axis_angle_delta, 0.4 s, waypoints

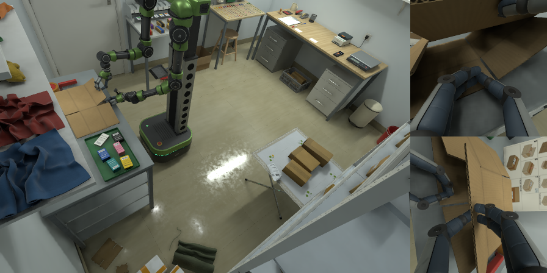R 537 -96 120, 67 36 -65, 69 2 72, 0, tips 0 -14 143, 12 0 143, -12 2 144. L 519 -46 22, 91 -27 -32, -35 -91 -22, 0, tips 0 4 144, 12 -4 146, -12 -9 146. Base. Camera 809 1331 1333, -46 -43 -77, -81 57 16

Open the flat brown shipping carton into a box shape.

right position: -1.1 7.7 7.7; rotation: 0.06 -1.00 0.02 15.3; thumb: 0.0 2.8 -1.7; index: 0.0 -1.8 -1.0; middle: 0.0 -2.1 -1.2
left position: -0.1 0.1 -0.9; rotation: 0.06 0.68 -0.73 2.0; thumb: 0.0 -0.1 0.0; index: 0.0 0.0 0.0; middle: 0.0 0.5 -0.1
base: 0.0 0.0 0.0
